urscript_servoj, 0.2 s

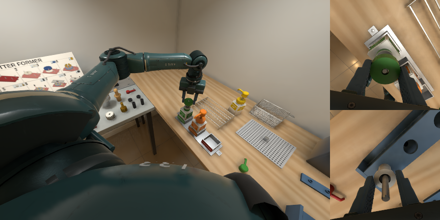R joints 94 102 -108 116 -97 77 -124, 293 -481 105, 1 0 -100, 66 75 1, 35. L joints 86 36 -89 84 -93 89 66, 524 179 153, -1 0 -100, 29 -96 0, 45. Torso joints 473. Base. Camera 96 44 541, 57 38 -73, 55 -83 0
servoj([1.6425, 1.7835, -1.8853, 2.0250, -1.6941, 1.3520, -2.1593]) # right
rq_move(173) # right
servoj([1.4978, 0.6197, -1.5467, 1.4742, -1.6230, 1.5489, 1.1489]) # left
rq_move(150) # left
set_torso([0.473])
set_base([0.000, 0.000, 0.0000])

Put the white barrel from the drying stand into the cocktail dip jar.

servoj([1.6560, 1.7960, -1.8379, 2.0393, -1.6728, 1.4091, -2.1625]) # right
rq_move(179) # right
servoj([1.4827, 0.6196, -1.5526, 1.4718, -1.6335, 1.5326, 1.1474]) # left
rq_move(158) # left
